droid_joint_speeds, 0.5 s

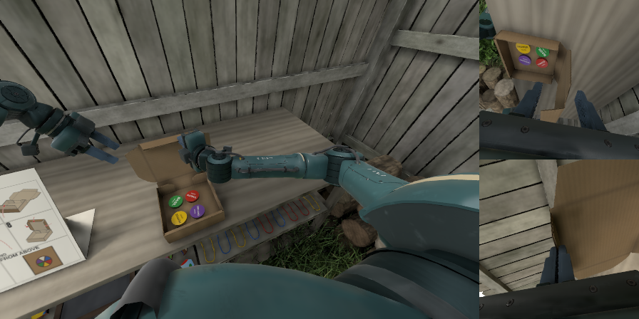R joints 56 33 -77 109 -15 -55 -8, 584 -37 1072, 94 31 -16, -17 -1 -99, 2. L joints 86 33 -80 61 109 -79 -64, 603 159 1073, 4 -50 -86, 100 1 4, 55. Torso joints 473. Base. Camera 105 -33 1405, 67 -29 -69, -39 -92 0

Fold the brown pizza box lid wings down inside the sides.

[-0.07, 0.04, -0.04, 0.14, -0.17, -0.10, 0.05, 0.99, -0.01, 0.00, 0.00, 0.00, 0.00, 0.01, 0.00, 0.50, 0.003, 0.000, 0.000, 0.000]
